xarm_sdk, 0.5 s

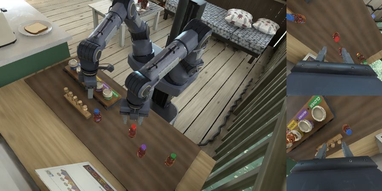R 603 -27 952, 9 -6 -99, 49 87 -1, 50. L 574 228 953, 1 1 -100, -64 76 0, 50. Base. Camera 888 457 1577, -55 -35 -75, -66 74 13
right.set_servo_cartesian([602.8, -27.0, 952.5, -179.5, 5.9, 150.6])
right.set_gripper_position(387)
left.set_servo_cartesian([574.1, 227.8, 953.1, 179.9, 0.9, -139.9])
left.set_gripper_position(388)
base.move(0.0, 0.0, 0.0)

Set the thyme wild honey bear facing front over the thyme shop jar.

right.set_servo_cartesian([617.7, 41.4, 904.0, -179.8, 6.0, 150.7])
left.set_servo_cartesian([592.3, 325.4, 904.9, 180.0, 0.1, -119.5])
